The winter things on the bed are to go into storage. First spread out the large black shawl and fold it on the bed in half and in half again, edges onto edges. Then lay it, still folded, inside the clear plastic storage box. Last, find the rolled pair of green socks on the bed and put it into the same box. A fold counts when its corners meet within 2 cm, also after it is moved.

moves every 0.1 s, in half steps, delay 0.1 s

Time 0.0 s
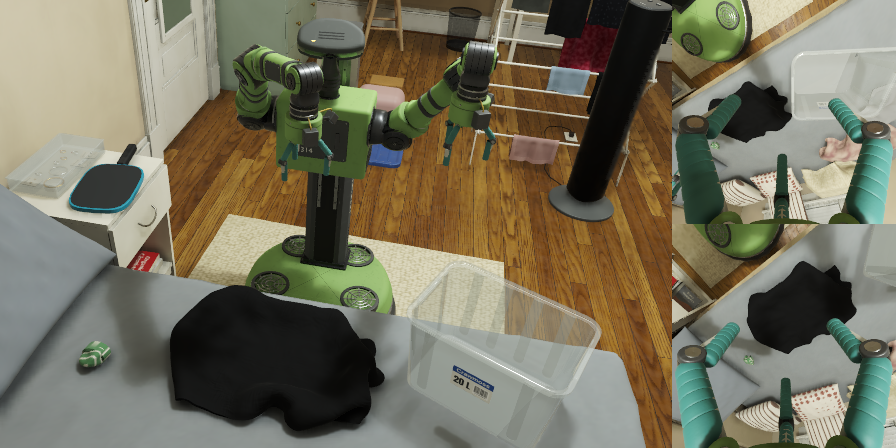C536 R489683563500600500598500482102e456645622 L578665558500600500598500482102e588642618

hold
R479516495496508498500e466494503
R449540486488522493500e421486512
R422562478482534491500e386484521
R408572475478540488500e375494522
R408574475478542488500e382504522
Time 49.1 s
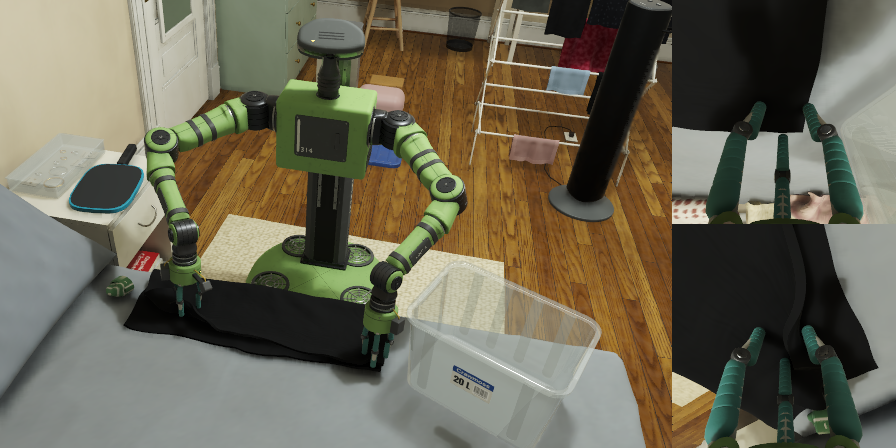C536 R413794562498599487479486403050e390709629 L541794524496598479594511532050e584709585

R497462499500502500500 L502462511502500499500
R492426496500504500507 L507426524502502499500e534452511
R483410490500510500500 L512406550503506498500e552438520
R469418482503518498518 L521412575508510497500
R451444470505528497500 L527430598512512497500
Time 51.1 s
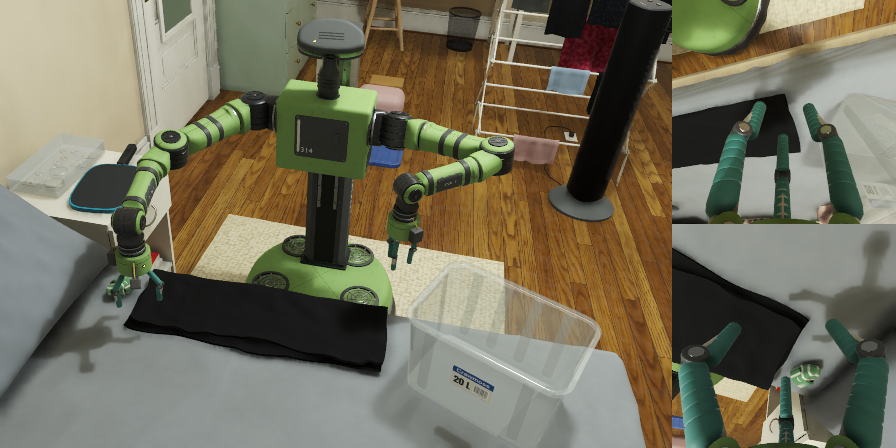C536 R388773547499600495435496424100e400705618 L556758578500600500600500508050e617693612

R465568538504500492460
R454596550506500491460
R458596545506500491469
R471582532
R483566521502500496500
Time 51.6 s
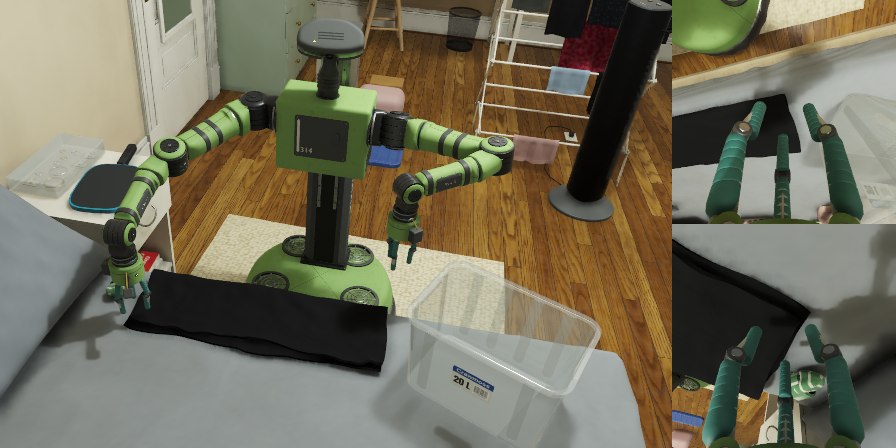C536 R380790555505600499435502424058e399714619 L556758578500600500600500508050e617693612

R492548510
R496532505499500498490
R504516499
R508506497499500498490
R512502497501500497490
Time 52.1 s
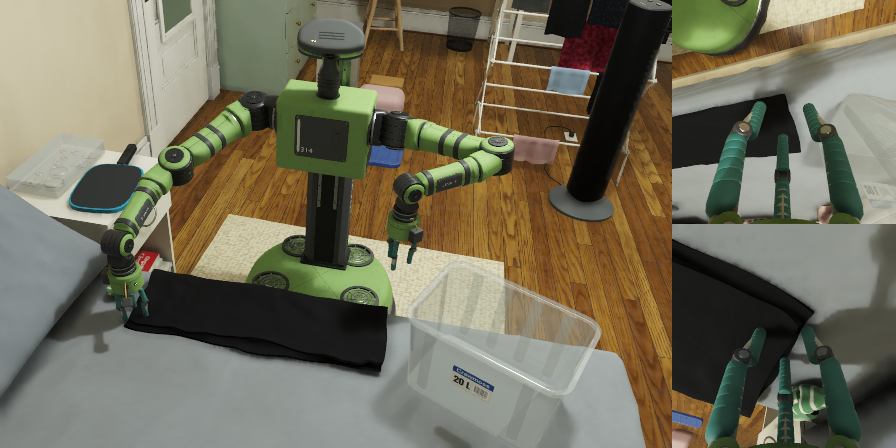C536 R380796556507600498435503424040e402718619 L556758578500600500600500508050e617693612

R511502498501500497490
R513502498499500496490
R513502498498500494490
R515502497499500491490
R515504497499500488492
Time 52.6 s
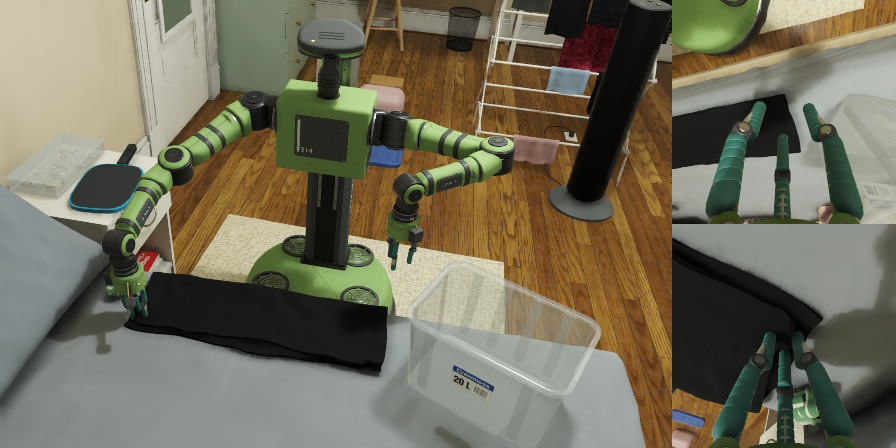C536 R383796556511599498435505424020e401718619 L556758578500600500600500508050e617693612

hold
R509504499
hold
R506504501500500500492
R503504501500500500492
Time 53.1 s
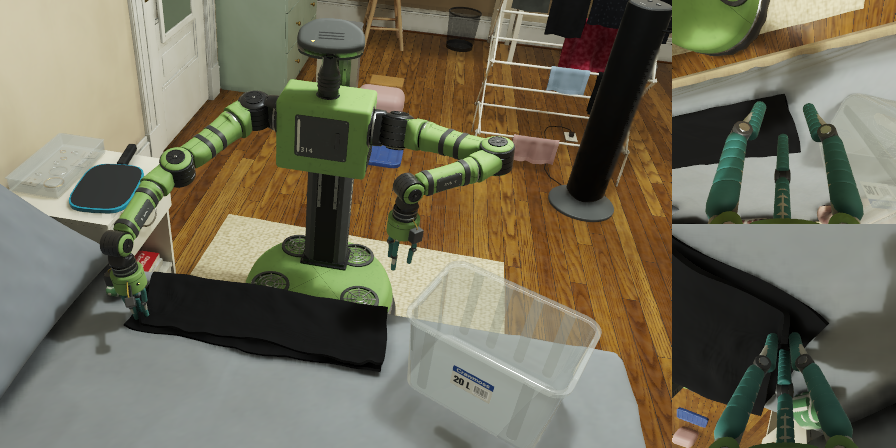C536 R384796555514599497436507424013e403718618 L556758578500600500600500508050e617693612

R501504502500500500493
R501504502502500499493
R501504502502500499494
hold
hold
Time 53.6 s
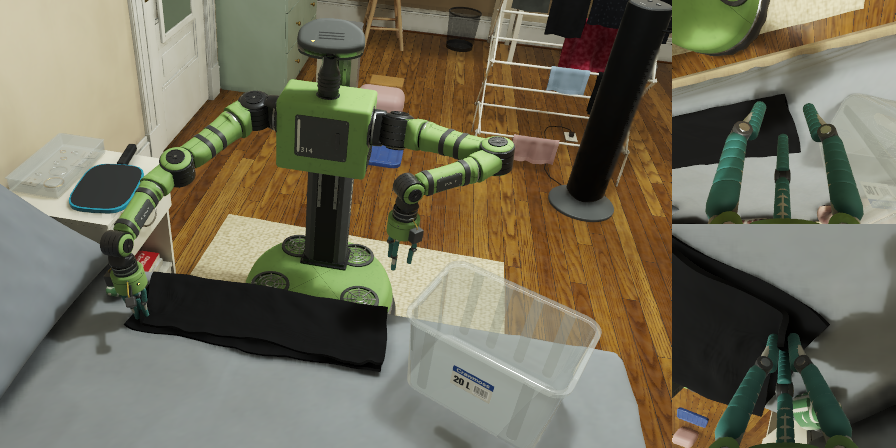C536 R384796555515599497436507424013e403719618 L556758578500600500600500508050e617693612

hold
hold
hold
R504494485494500502500
R507484471488500503500
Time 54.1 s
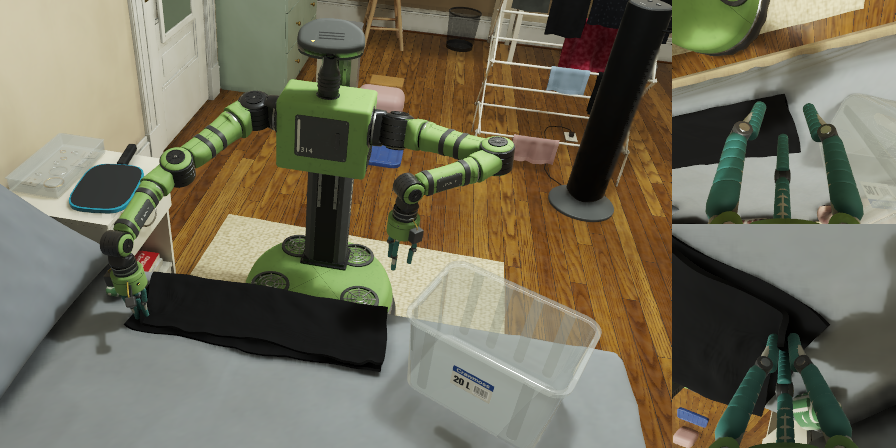C536 R384796555515599497436507424013e403718618 L556758578500600500600500508050e617693612

R507482467483500504500
R505486472483500504500
hold
hold
hold
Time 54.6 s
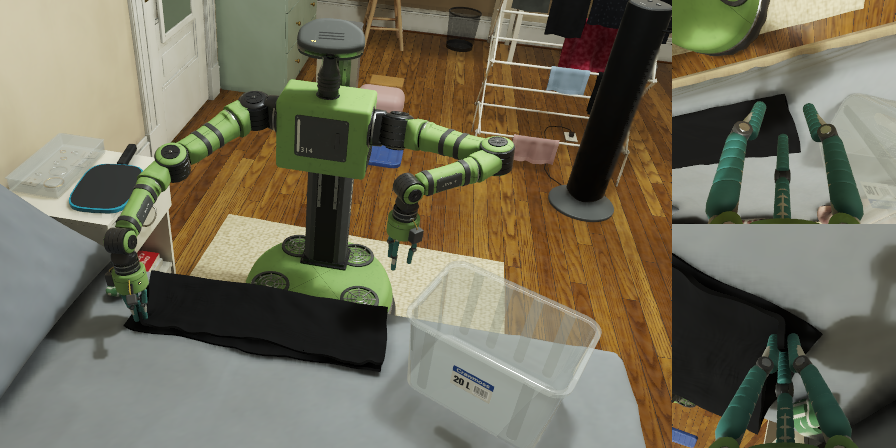C536 R385793550512598488436498423011e399716621 L556758578500600500600500508050e617693612

hold
R500504493496500501500
R501508490493500500510
R501508490493500500508
R499504496496500501500
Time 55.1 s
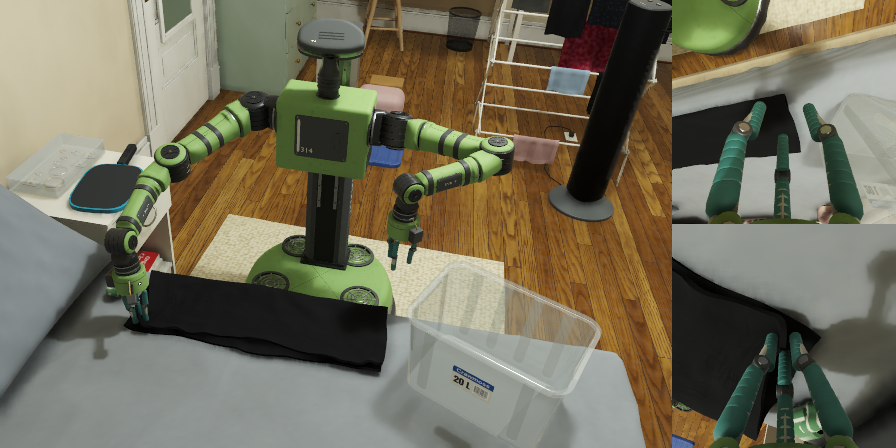C536 R385794549512598485436496424020e399717621 L556758578500600500600500508050e617693612

hold
R500500500500500500520
R500500500500500500500
hold
hold
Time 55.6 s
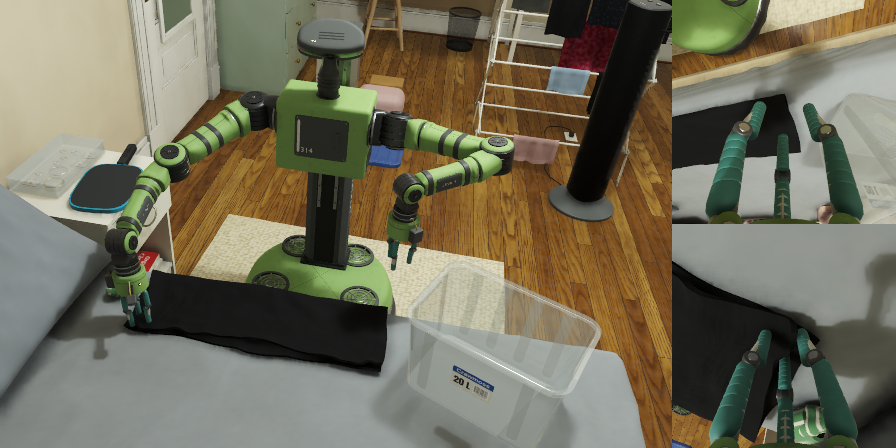C536 R385794548512598484436495424040e398717621 L556758578500600500600500508050e617693612

R500500500500500500520
hold
hold
hold
R500494500
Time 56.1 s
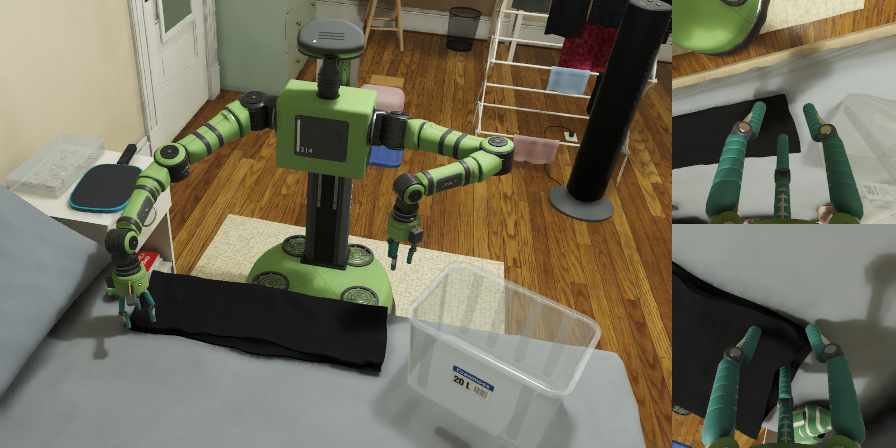C536 R385794548512598484436495424060e398717621 L556758578500600500600500508050e617693612

R502466499502500503500
R502432496504500507532
R506414491509502513500
R509418489512502518540
R512440489512502518500
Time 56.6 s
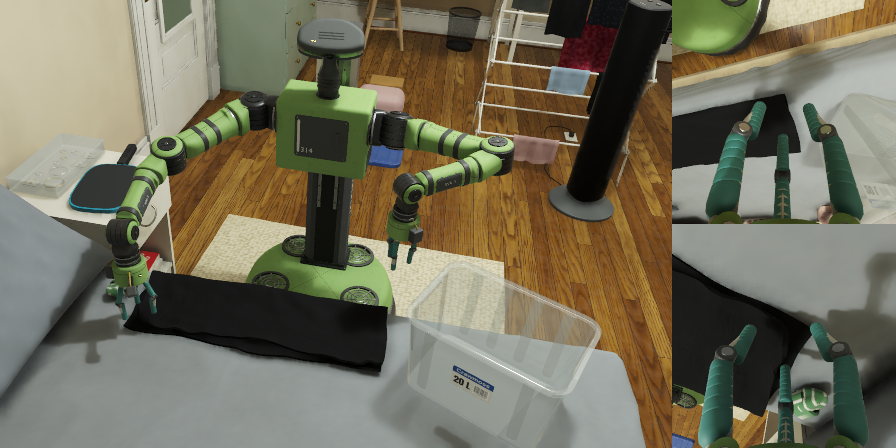C536 R386782547506599488435494424092e397710621 L556758578500600500600500508050e617693612

R510460491513502515500
R507480496
hold
hold
hold
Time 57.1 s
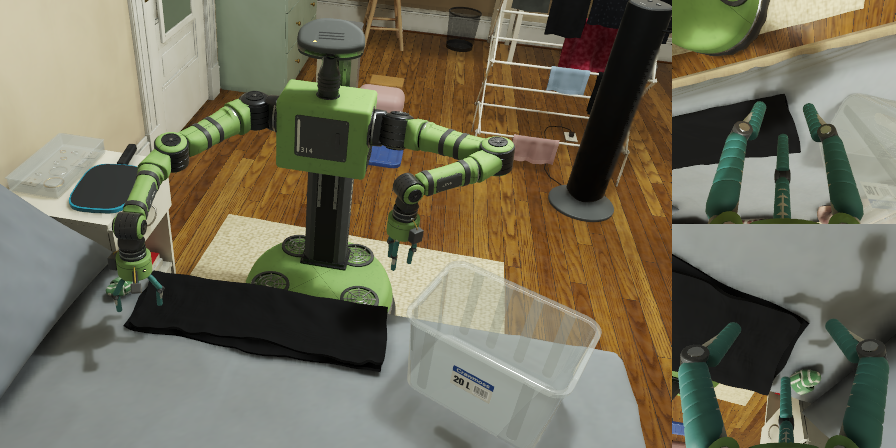C536 R387777546499600493435494424100e400707618 L556758578500600500600500508050e617693611

R485506517502500492500
R469510536504500485500
R454514550506500477500
R454512550508498476500
R467508534505498482500
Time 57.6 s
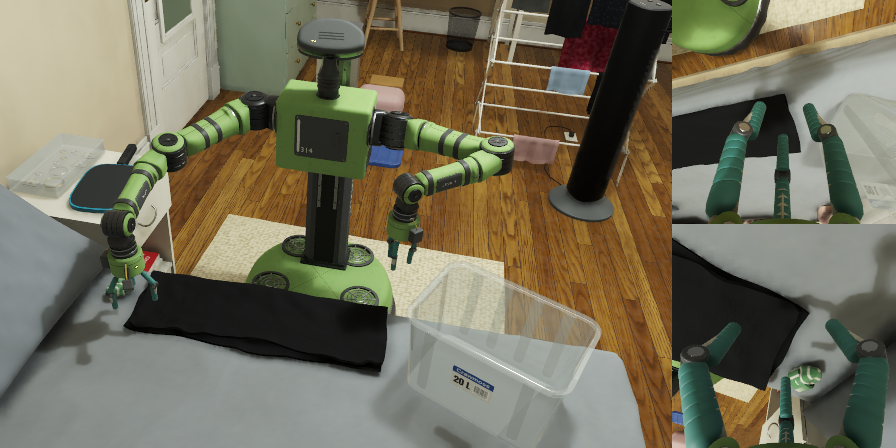C536 R381778553510599496435504424100e397709620 L556758578500600500600500508050e617693612

R485504517
R498500504501500497500
hold
R500500500
R500502500 L500502500
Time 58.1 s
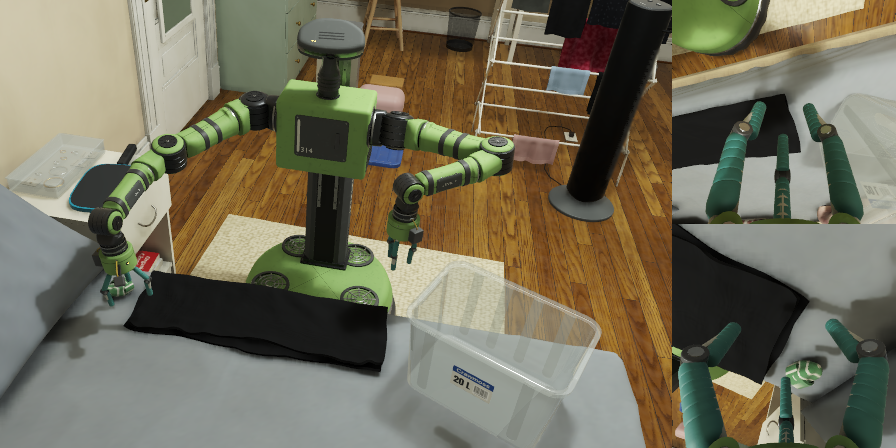C536 R379779555514599497436507424100e397710620 L556758578500600500600500508050e617693612

R500510500e500506500 L500510500e500506500
R500526500e500522500 L500526500e500522500
R500546500e502540499 L500546500e499540498
R500560500e505552497 L500560500e499550498
R500558500e505552497 L500556500e499550498
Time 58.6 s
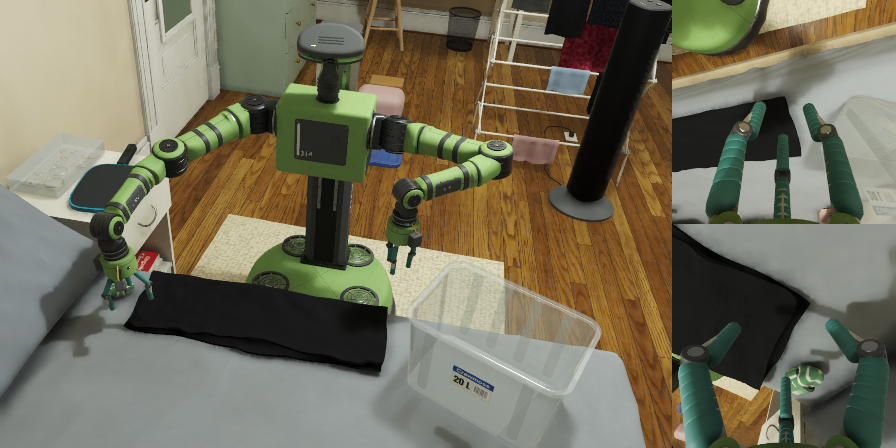C536 R379785555514599498436507424100e398715620 L556765578500600500600500508050e617698611

R500548500e502546499 L500548500e500544500
R500542500e500544500 L500542500e500544500
R500538500e498540501 L500540500e500540500
R500528500e495534503 L500528500e501536502
hold
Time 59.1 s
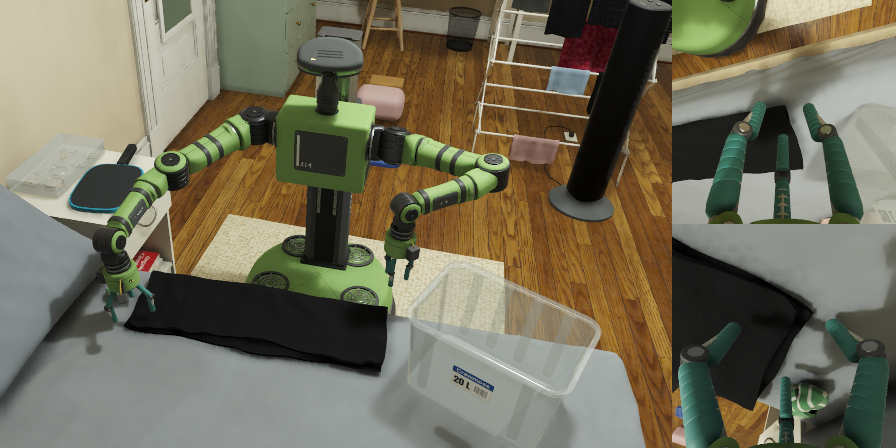C536 R380795555514599498436507424100e398724620 L556774578500600500600500508050e617707611

hold
hold
hold
hold
R500512500
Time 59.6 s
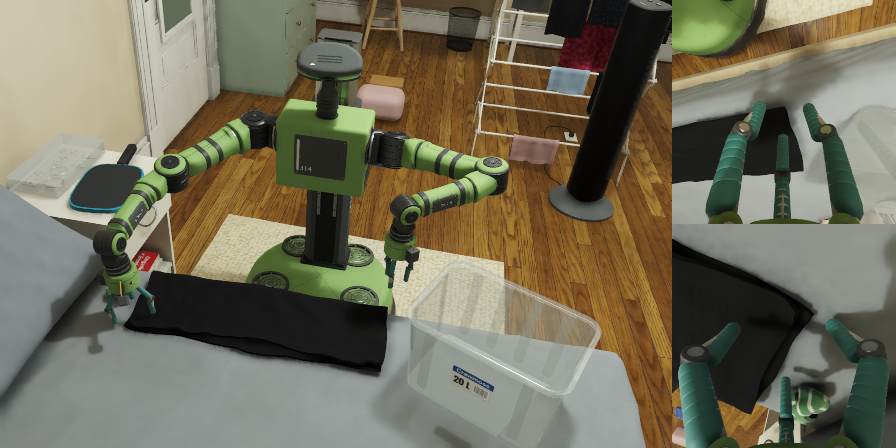C536 R379795555514599498436507424100e397725620 L556774578500600500600500508050e617708611

R500524500
R500534500
R502534499500500500485
R505520497499500498500
R512504497499500496472
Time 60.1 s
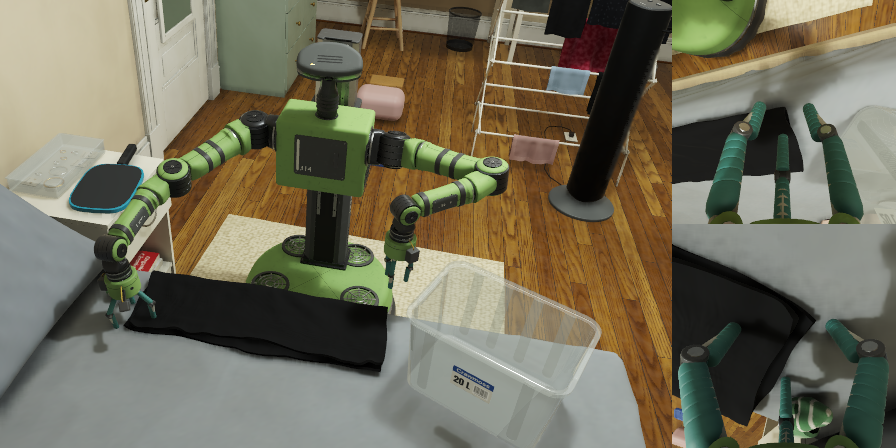C536 R380800555514599497436507424100e400728619 L556774578500600500600500508050e617708611

R517496496498500494500
R519494497499500491460
R518492495499500491460
R523496494498500489460
R524504493498500487490
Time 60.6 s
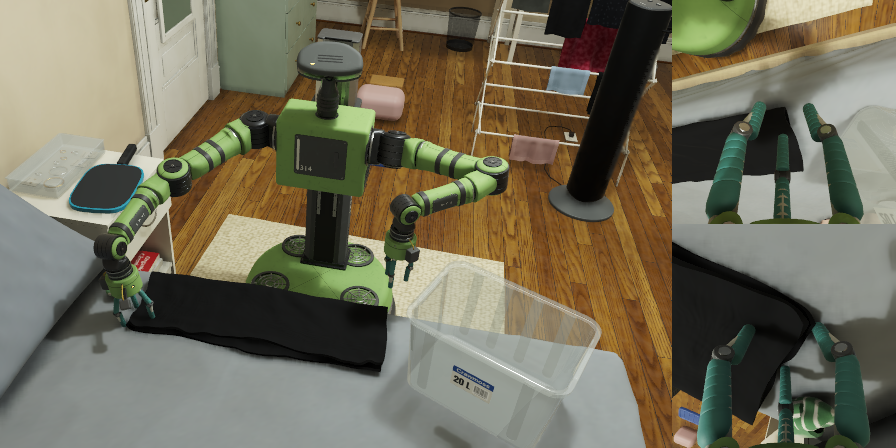C536 R383798554519598497436510424055e400728619 L556774578500600500600500508050e617708611

R522506497497500485490
R522506497498500487490
R525502498499500491490
R530504494499500496490
R525502495501500497490
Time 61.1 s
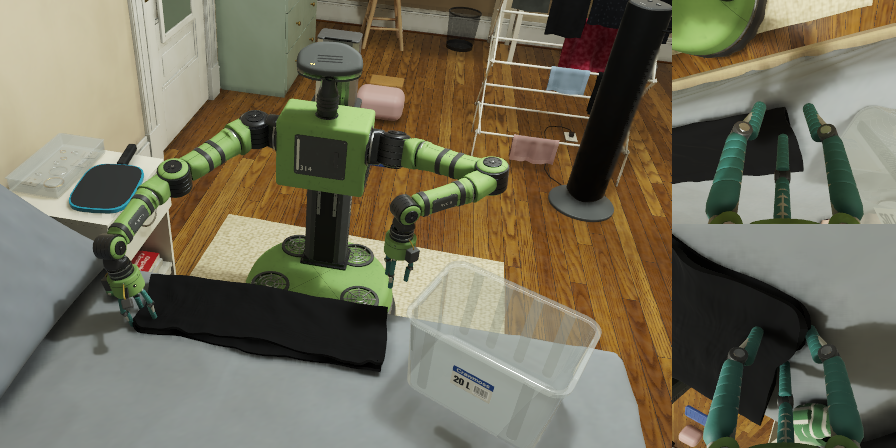C536 R386797554525597495436513424052e399728619 L556774578500600500600500508050e617708611

R519502497499500498490
R511502498499500498490
R504502499500500500490
R500502500500500500490
R498504501500500500490
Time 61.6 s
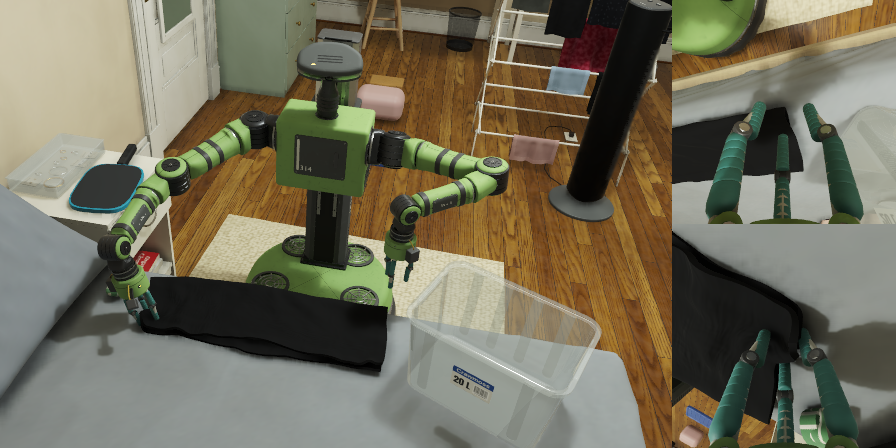C536 R389797553525597495437513423031e398728620 L556774578500600500600500508050e617708611

R498504501500500500490
R498506501500500500490
R501506502502500499490
R503506501502500499490
R503508501502500499490
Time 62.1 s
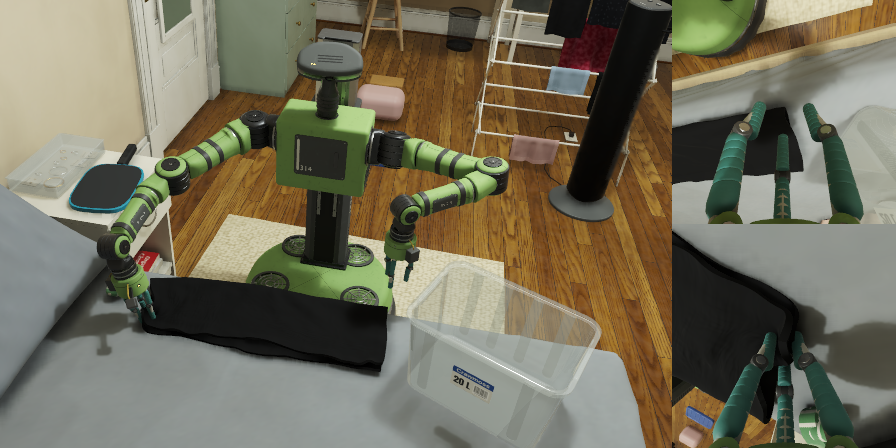C536 R388796553526597495437513424020e398727620 L556774578500600500600500508050e617708611

R502508499500500500490
R502508499501500502491
R502508499501500502491
R502508499500500500491
hold
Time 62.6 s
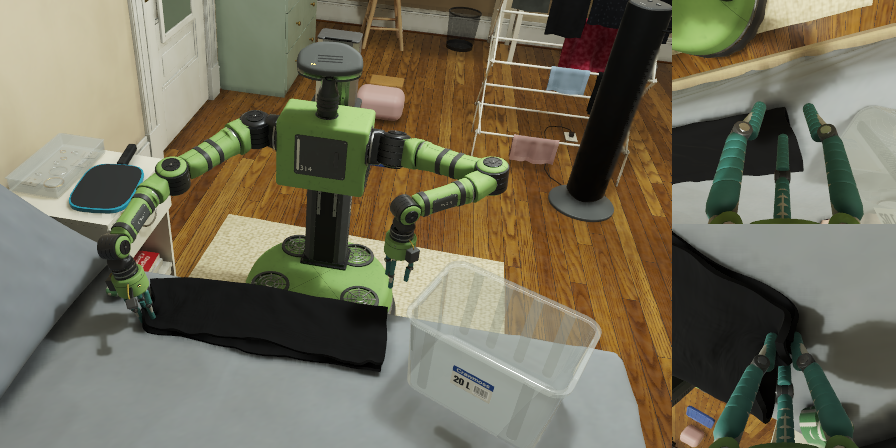C536 R388796553525597495437513424018e398727620 L556774578500600500600500508050e617708611

hold
hold
R521476495499500506500 L502470499500504500526
R542444494498500511500 L506440498500506500540
R562412492497500517500 L508410497500510500540
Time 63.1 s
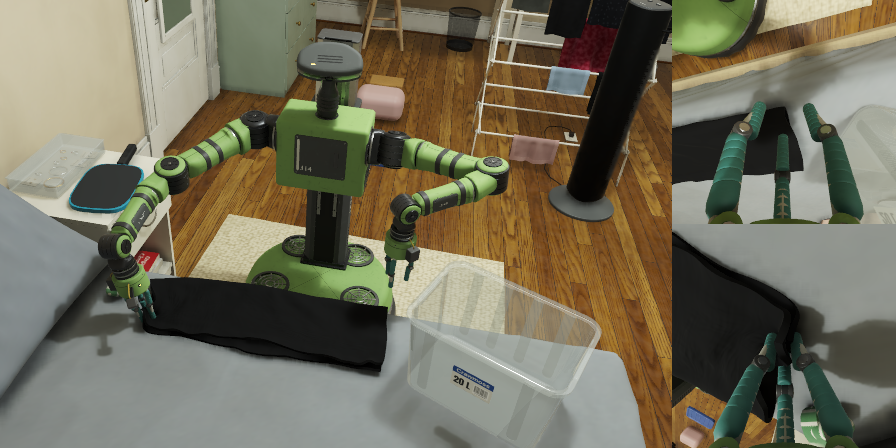C536 R391794553523597495436511424016e395725622 L556770578500600500600500506050e617707612

R569394492493502519492 L512400499500512500540
R579394488494502516492 L509416499502512499540
R588400487493502512492 L504450499502508499540
R598412485494500506500e510450493 L500482500502502499537
R610422484493500500500 L500498500
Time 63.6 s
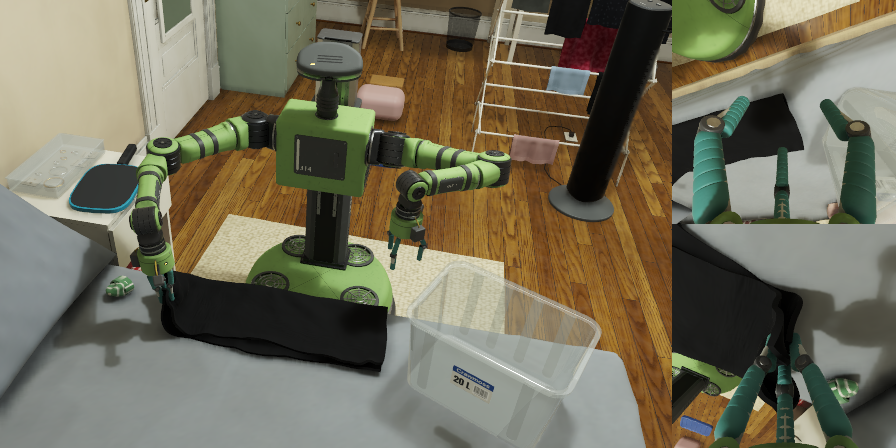C536 R408772550512599490435500424015e392713625 L558755578500600500600500499101e618704613

R619430483494500494500
R622434481492500491500
R622438481492500491500
R623440482491500490500
R626450483491500490500
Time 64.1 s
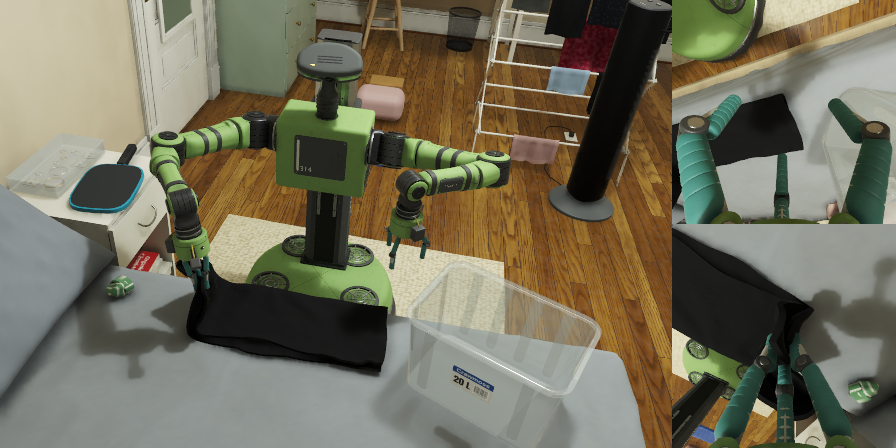C536 R433758546516597484435499424015e398706620 L558755578501600500600499500102e618704613

R628466482492500488500
R631488479492498488500e549490462
R632506478491500490500
R635518479489500488500
R636524481488500489500
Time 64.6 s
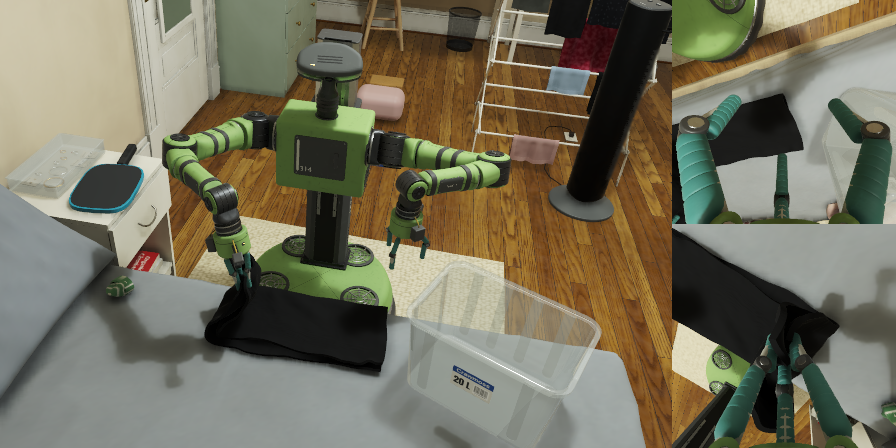C536 R461755541523595478435499424015e409704611 L558756578501600500600499500102e618704613

R634528480489500488500
R634532480489500488500
R629540481489500488500
R625552481489500488500
R619564483491500490500
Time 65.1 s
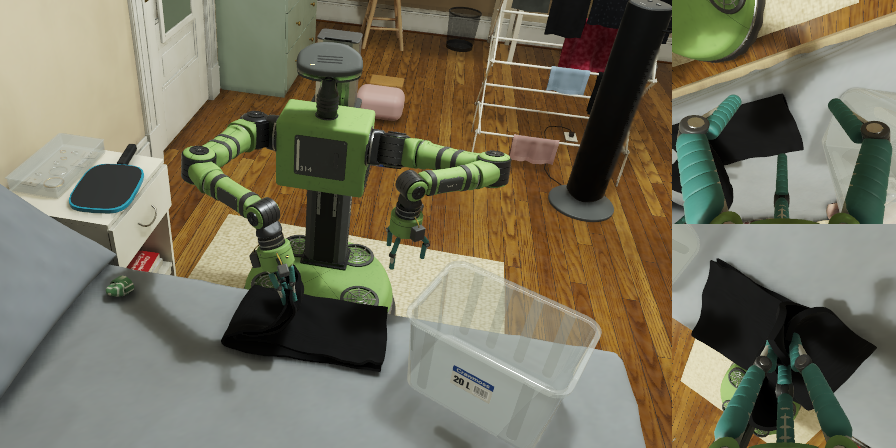C536 R490763537531591472435499424014e423709603 L558756578501600500600499500102e618704613

R611574483491500490500
R608578485492500491500
R604578483492500491500
R598572485493500493500
R588564487491500494500
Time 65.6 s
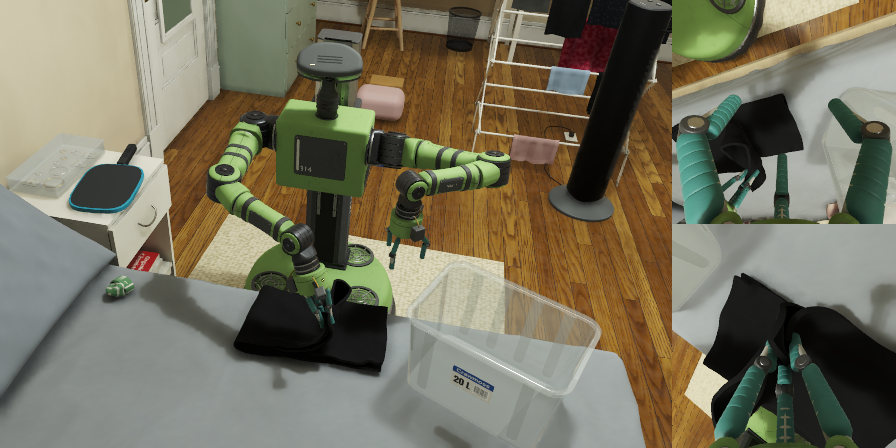C536 R513779533536587468435499424014e441720599 L558756578501600500600499500102e618704613

R570550489
R552538491495500496500
R532522493
R517512496
hold
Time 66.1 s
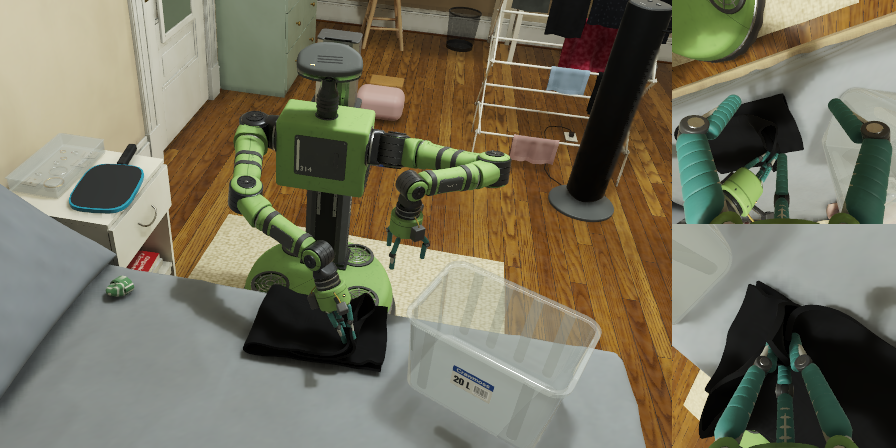C536 R524786532538586465435498424014e452725599 L558756578501600500600499500102e618704613

hold
R500500500499500498500
hold
hold
R502500499
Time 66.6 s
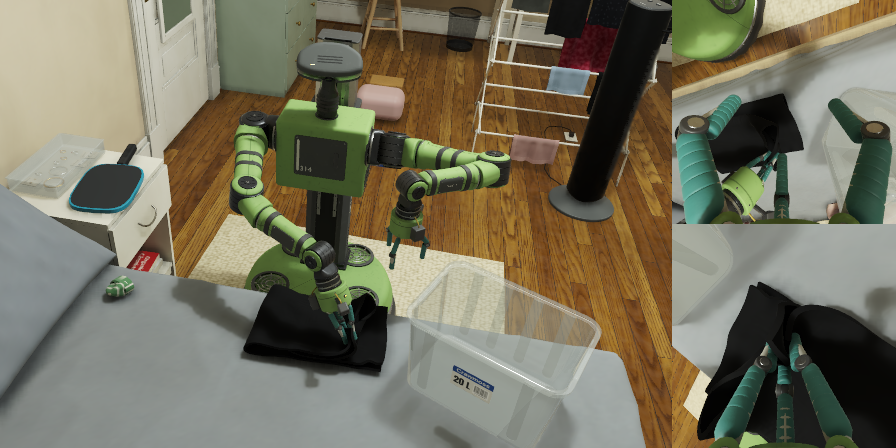C536 R524786532538586465435498424014e452725599 L558756578500600500600500500102e618704613

R512504497
R526506492
R538508492
R539508490
R527506494
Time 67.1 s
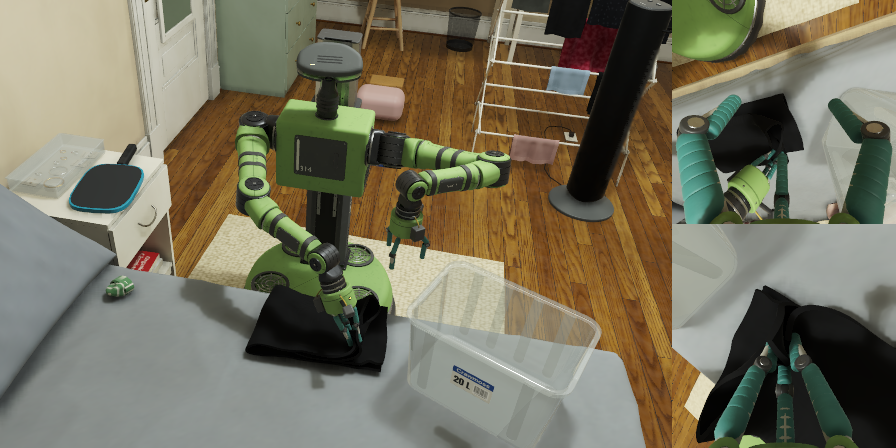C536 R529787530538586465435498424014e459727599 L558756578501600500600499500102e618704613

hold
hold
hold
hold
R502502499500500500521
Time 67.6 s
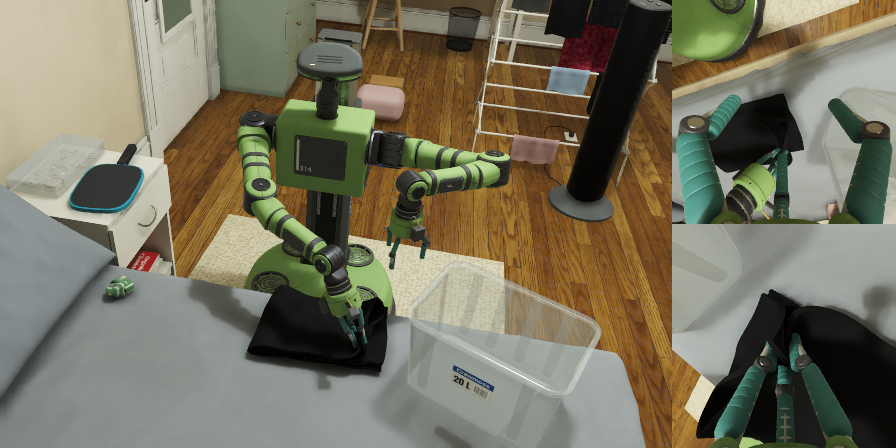C536 R530788530538586465435498424014e461727600 L558756578501600500600499500102e618704613

hold
hold
hold
hold
hold
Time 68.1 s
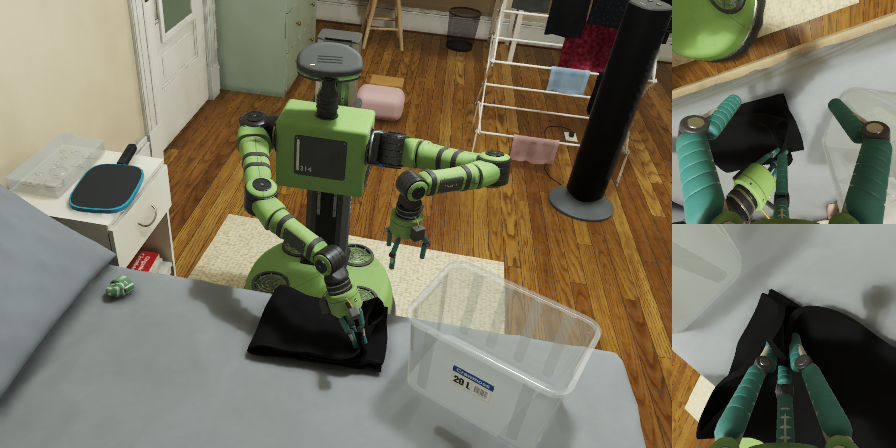C536 R530788530538586465435498424019e461727600 L558756578501600500600499500102e618704613

hold
hold
R500500500500500500535
hold
R500500500
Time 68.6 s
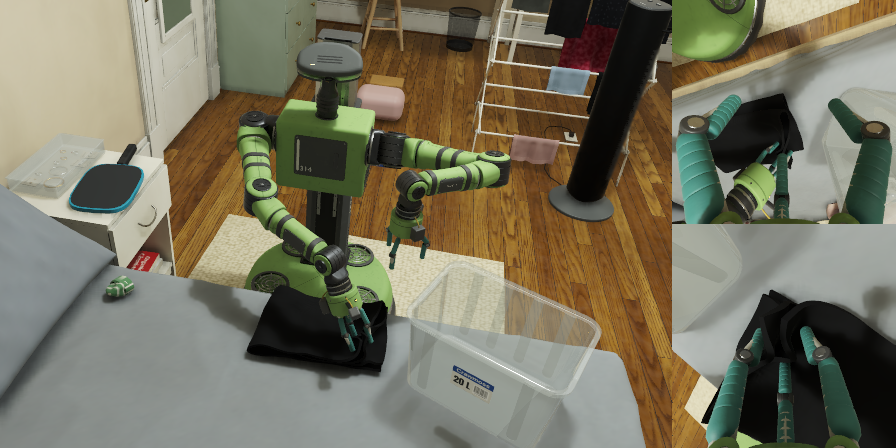C536 R531788530538586465435498424067e461727600 L558756578500600500600500500102e618704613

hold
R495482503
R486442512
R470408523499500503503
R451396531501498504500
